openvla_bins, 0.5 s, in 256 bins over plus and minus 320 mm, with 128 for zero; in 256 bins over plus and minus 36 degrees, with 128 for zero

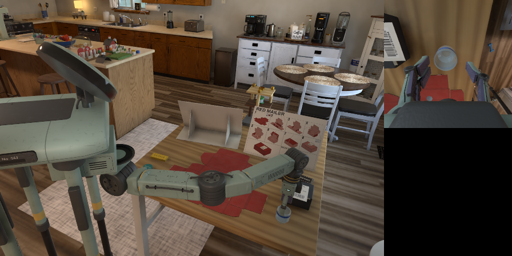R 397 334 1137, -2 88 47, -48 41 -78, 80. Base. Camera 927, 2 -88 -48

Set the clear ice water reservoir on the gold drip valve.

130 135 133 128 128 128 169 128 128 128
